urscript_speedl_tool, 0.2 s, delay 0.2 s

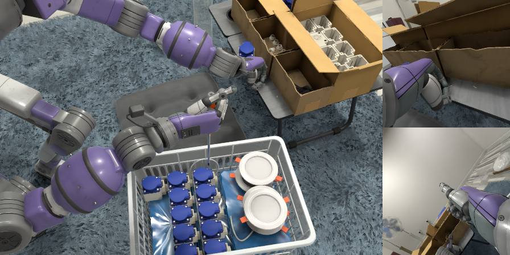R 28 587 520, 37 0 93, 93 0 -37, 0, tips 66 95 79, 22 43 69, 5 43 69, -12 40 67. L 190 890 795, 35 93 -9, -51 11 -85, 0, tips 17 -37 107, 19 -53 108, 7 -44 71, -10 -41 62. Camera 1166, -4 82 58, 100 4 0

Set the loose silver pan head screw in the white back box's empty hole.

speedl(in_tool([0.000, 0.000, 0.000, 0.00, 0.00, 0.00]), a=5) # right
rq_move(255) # right
set_thumb([0.000, 0.000, 0.000]) # right
set_index([0.000, 0.000, 0.000]) # right
set_middle([0.000, 0.000, 0.000]) # right
set_ring([0.000, 0.000, 0.000]) # right
speedl(in_tool([-0.002, -0.004, -0.004, 0.32, -0.37, 0.52]), a=5) # left
rq_move(255) # left
set_thumb([0.000, 0.000, 0.000]) # left
set_index([0.000, 0.000, 0.000]) # left
set_middle([0.000, 0.000, 0.000]) # left
set_ring([0.000, 0.000, 0.000]) # left
